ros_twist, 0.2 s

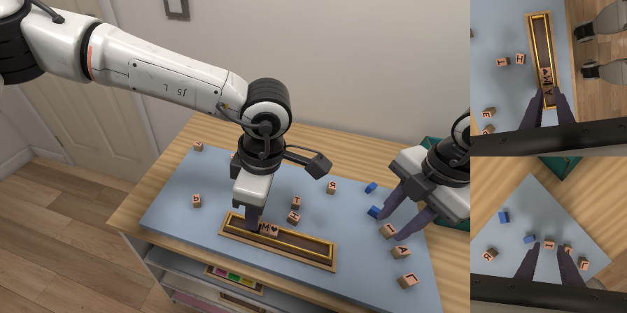R 459 -246 68, 0 0 -100, -86 -52 0, 38. L 398 38 88, -1 0 -100, -100 10 1, 23. Base. Camera 149 19 511, 69 16 -71, 23 -97 0

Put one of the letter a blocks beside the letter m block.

right_twist: {linear: {x: -0.002, y: -0.002, z: -0.056}, angular: {x: 0.00, y: 0.00, z: -0.03}}
right_gripper: {position: 0.038}
left_twist: {linear: {x: 0.000, y: 0.000, z: -0.066}, angular: {x: 0.00, y: 0.00, z: 0.00}}
left_gripper: {position: 0.014}
cmd_vel: {linear: {x: 0.000, y: 0.000}, angular: {z: 0.00}}
